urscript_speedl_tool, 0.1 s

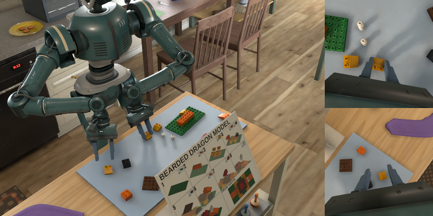R -261 966 941, 3 89 -45, -100 0 -7, 47. L -113 1058 1161, 28 91 -29, -71 -1 -71, 30. Base. Camera 1088, -3 62 79, 100 4 0

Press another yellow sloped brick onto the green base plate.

speedl(in_tool([0.000, 0.000, 0.000, 0.00, 0.00, 0.00]), a=5) # right
rq_move(145) # right
speedl(in_tool([0.043, -0.021, -0.074, 0.00, 0.00, 0.00]), a=5) # left
rq_move(255) # left
set_base([0.000, 0.000, 0.00])
